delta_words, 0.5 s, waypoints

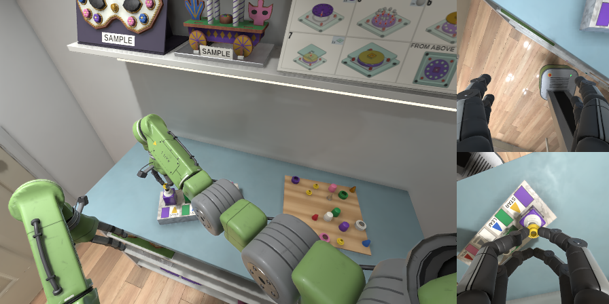R -227 616 456, 0 100 1, -83 0 57, 11, tips 18 -12 146, 18 15 146, -18 6 144, -18 -6 144. L -390 611 218, 0 100 0, 99 0 17, 126, tips 18 74 147, 18 -74 147, -18 -74 147, -18 74 147. Base. Head -10 45. Camera 776, 0 71 71, 100 0 0

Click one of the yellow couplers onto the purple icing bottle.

R right 2 down 16 near 1 tipaway 0 close 11t500509497i500487495m500494497r500506497 L right 0 B500500500
